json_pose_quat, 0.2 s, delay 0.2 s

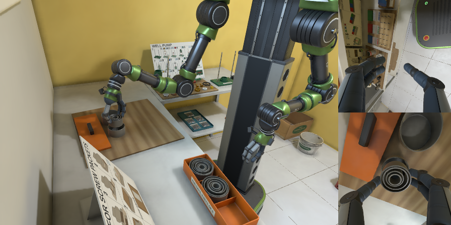R 578 -349 901, 0 -1 -100, -96 -29 0, 57, tips 0 -36 145, 12 37 147, -12 39 146. L 218 183 779, 44 -11 -89, -86 22 -45, 40, tips 0 29 145, 12 -28 147, -12 -28 147. Base. Camera 1026 439 1450, -62 -60 -51, -71 70 4
{"right": {"position": [0.578, -0.349, 0.901], "rotation": [0.002, 0.802, -0.597, 0.003], "gripper": 0.057, "thumb": [0.000, -0.036, 0.145], "index": [0.012, 0.037, 0.147], "middle": [-0.012, 0.039, 0.146]}, "left": {"position": [0.218, 0.183, 0.779], "rotation": [0.143, -0.595, 0.769, -0.185], "gripper": 0.040, "thumb": [0.000, 0.029, 0.145], "index": [0.012, -0.028, 0.147], "middle": [-0.012, -0.028, 0.147]}, "base": [0.000, 0.000, 0.000]}

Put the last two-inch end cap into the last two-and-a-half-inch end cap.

{"right": {"position": [0.579, -0.350, 0.891], "gripper": 0.042, "thumb": [0.000, -0.010, 0.137], "index": [0.012, 0.015, 0.142], "middle": [-0.012, 0.015, 0.142]}, "left": {"gripper": 0.039}}
